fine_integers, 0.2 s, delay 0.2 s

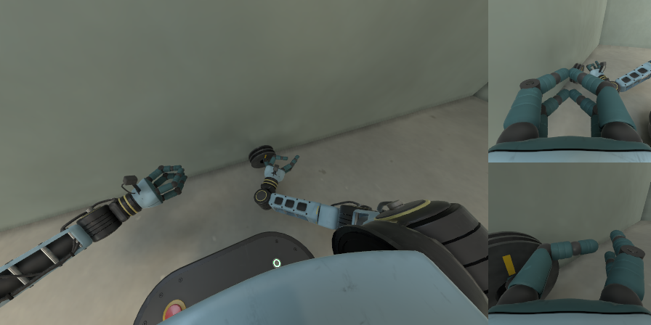R 500 -365 151, 68 -71 16, -72 -70 -3, 25, tips 18 25 104, 19 66 131, -19 66 131, -19 -90 117. L 460 48 287, 37 -93 -5, -93 -37 1, 0, tips 19 5 130, 19 -8 130, -19 -7 130, -19 6 130. Base. Head -22 52. Camera 124 -30 711, 57 -23 -79, -38 -93 0
49990,-36461,15090,15817,-7048,18861,2532,1843,2457,10378,1857,6609,13084,-1857,6606,13107,-1857,-8993,11728,46002,4789,28652,15316,-10278,14498,0,1861,533,13030,1857,-780,13031,-1857,-685,13025,-1857,620,13001,0,0,0,-3866,9069

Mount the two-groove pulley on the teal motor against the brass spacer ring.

50054,-36499,14884,15851,-6982,18788,2535,1843,2410,10433,1857,6551,13106,-1857,6537,13109,-1857,-8546,12098,45962,4815,28759,15293,-10276,14523,15,1861,416,12915,1857,-416,12917,-1857,-382,12937,-1857,387,12886,1,23,0,-3871,9066
